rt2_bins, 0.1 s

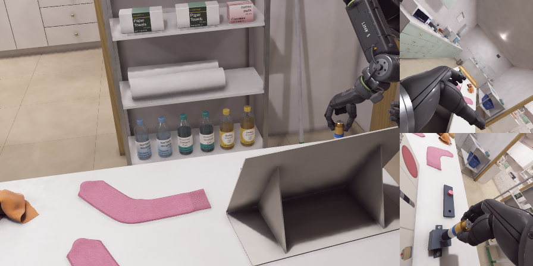R 442 -21 969, 0 0 -100, 62 -79 0, 19, tips 12 24 104, 20 56 105, 4 55 105, -9 36 47, -18 35 43. L 509 235 1182, 38 -92 0, -92 -38 5, 81, tips 13 10 103, 18 -89 104, 3 -89 105, -11 -90 102, -24 -88 86. Camera 1203 842 1613, -33 -80 -50, -91 41 -6

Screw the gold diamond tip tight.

0 128 128 128 128 128 128 192 128 126 128 128 130 128 128 129 128 128 128 128 128 128 128 128 128 128 128 128 128 0 128 128 128 128 128 128 128 128 128 128 128 128 128 128 128
